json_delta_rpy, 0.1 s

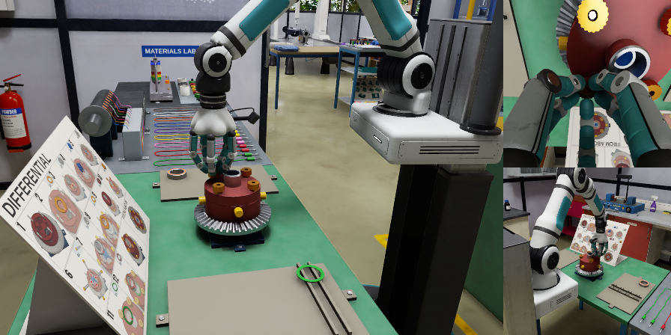R 577 164 146, 0 0 -100, 67 74 0, 18, tips 0 -17 147, 16 -5 147, 10 14 147, -11 14 146, -17 -6 146. Base. Camera 565 1079 513, -8 -92 -37, -100 8 2

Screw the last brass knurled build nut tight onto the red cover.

{"arm": {"rotation": {"roll": 0.2, "pitch": 0.1, "yaw": -11.1}}}
